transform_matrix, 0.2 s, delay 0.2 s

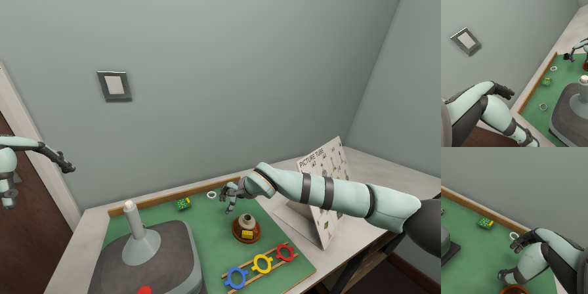R 630 -37 872, -8 33 -94, 97 22 0, 44, tips 13 11 104, 20 67 105, 5 68 105. L 480 314 1087, 0 -17 -98, -100 0 0, 81, tips 13 10 103, 18 -89 104, 3 -90 105. Base. Head -2 7. Camera 249 -2 1263, 91 -4 -41, -4 -100 1
right matrix: -0.209 0.975 -0.078 0.630 0.916 0.223 0.334 -0.037 0.343 -0.002 -0.939 0.872; gripper: 0.044; thumb: 0.013 0.011 0.104; index: 0.020 0.067 0.105; middle: 0.005 0.068 0.105
left matrix: -0.001 -1.000 0.000 0.480 -0.985 0.001 -0.175 0.314 0.175 0.000 -0.985 1.087; gripper: 0.081; thumb: 0.013 0.010 0.103; index: 0.018 -0.089 0.104; middle: 0.003 -0.090 0.105
base: 0.000 0.000 0.000
head: -0.037 0.128

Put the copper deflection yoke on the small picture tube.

right matrix: -0.049 0.999 -0.019 0.611 0.941 0.053 0.335 -0.098 0.335 -0.002 -0.942 0.883; thumb: 0.013 0.011 0.105
left matrix: -0.001 -1.000 0.000 0.479 -0.985 0.001 -0.174 0.313 0.174 0.000 -0.985 1.088
head: -0.036 0.130
